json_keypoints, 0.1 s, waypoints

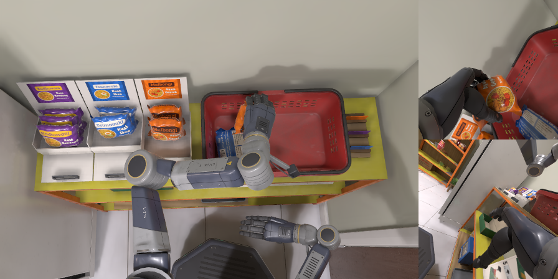R 289 -48 727, -3 50 -87, -6 86 50, 96, tips 16 -18 120, 21 111 121, 4 112 123, -12 112 119, -28 110 98. L 569 54 1069, 34 25 -91, -94 20 -29, 82, tips 16 8 124, 21 -90 125, 4 -87 125, -13 -84 121, -28 -87 109. Base. Camera 221 106 2061, 26 5 -96, 21 -98 0
{"right": {"points": [292.2, -107.3, 830.6, 292.3, -97.8, 697.7, 285.0, 2.5, 755.4], "thumb": [15.5, -17.6, 120.0], "index": [21.3, 111.2, 121.0], "middle": [4.1, 112.0, 122.6], "ring": [-12.4, 112.4, 118.9], "little": [-28.5, 110.1, 98.4]}, "left": {"points": [528.8, 23.8, 1178.4, 521.3, 64.1, 1054.7, 616.7, 43.9, 1084.3], "thumb": [16.3, 8.3, 123.6], "index": [21.5, -89.8, 124.8], "middle": [3.9, -87.4, 125.0], "ring": [-13.2, -84.3, 121.4], "little": [-28.0, -86.5, 109.2]}, "base": [0.0, 0.0, 0.000]}

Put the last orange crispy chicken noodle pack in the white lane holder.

{"right": {"points": [291.3, -107.2, 830.0, 291.7, -98.0, 697.1, 284.2, 2.5, 754.6], "thumb": [14.9, -18.2, 119.7], "index": [21.2, 111.3, 121.2], "middle": [4.2, 111.5, 122.5], "ring": [-12.4, 112.5, 118.9], "little": [-28.5, 110.2, 98.4]}, "left": {"points": [511.2, 55.2, 1176.1, 521.4, 105.7, 1059.5, 598.6, 77.3, 1085.9], "thumb": [15.2, 2.2, 124.8], "index": [21.4, -87.1, 125.1], "middle": [4.0, -87.3, 124.9], "ring": [-12.7, -83.4, 121.3], "little": [-27.9, -85.3, 109.5]}}
